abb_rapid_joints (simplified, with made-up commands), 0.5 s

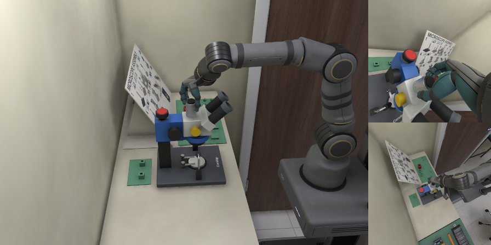R joints 4 6 5 84 -34 73 66, 497 -80 1083, -1 0 -100, 51 -86 0, 41, tips 13 12 105, 20 66 105, 5 67 105. Torso joints 463. Base. Camera 559 763 1597, -4 -82 -57, -100 6 -2
MoveAbsJ [4.1,6.4,5.2,84.1,-33.8,72.8,65.7], v10, fine, tool0;
g_MoveTo 41.4;
Set_thumb [12.9,12.4,104.6];
Set_index [20.4,66.4,105.3];
Set_middle [5.2,66.5,105.3];
Set_torso [462.9];
Set_base [0.0,0.0,0.0];

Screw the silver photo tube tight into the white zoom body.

MoveAbsJ [13.5,0.7,-3.7,90.7,16.2,55.0,-27.9], v80, fine, tool0;
g_MoveTo 41.9;
Set_thumb [13.0,11.8,104.6];
Set_index [19.6,66.1,105.3];
Set_middle [5.2,66.9,105.2];
Set_base [0.2,0.0,0.0];
